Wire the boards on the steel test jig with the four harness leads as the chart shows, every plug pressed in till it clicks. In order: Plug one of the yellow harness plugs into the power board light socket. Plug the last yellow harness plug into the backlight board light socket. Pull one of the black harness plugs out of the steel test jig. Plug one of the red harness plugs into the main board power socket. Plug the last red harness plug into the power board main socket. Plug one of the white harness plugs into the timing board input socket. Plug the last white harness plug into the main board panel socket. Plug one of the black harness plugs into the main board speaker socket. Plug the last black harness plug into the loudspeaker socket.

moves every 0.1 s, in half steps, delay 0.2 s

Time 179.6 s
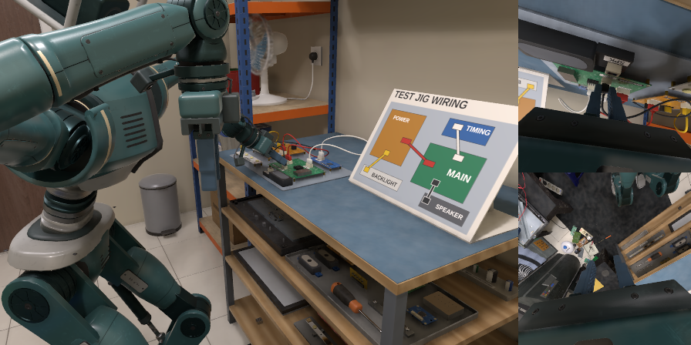C520 R480551373500600500500500600033e428517324 L515598543570565529457506590012e447518580

L498516500513500510500
L500516500516498512500
L500516498516500512500
L500516500505500507500
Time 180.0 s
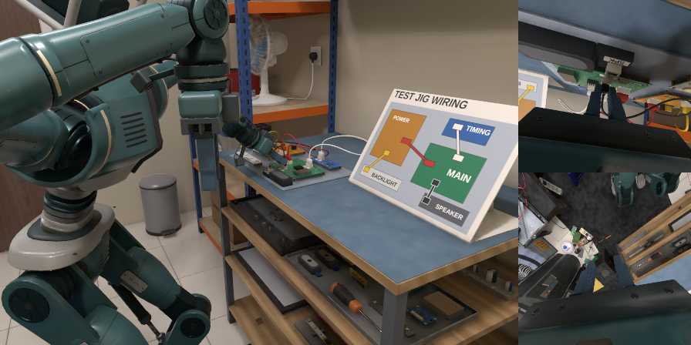C520 R480551373500600500500500600033e428517324 L515598543569565532457501590012e450517578

L498516500492502503500
L498516502488502499500
L498516502490500501500
L498516502492500503500
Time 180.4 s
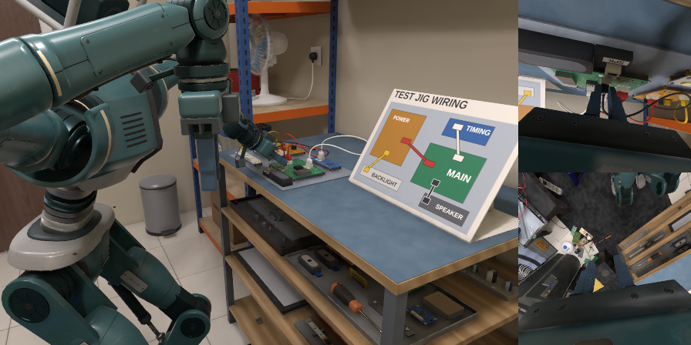C520 R480551373500600500500500600033e428517324 L515599543567565536456495590012e453516575

hold
hold
L498510500
L500506500
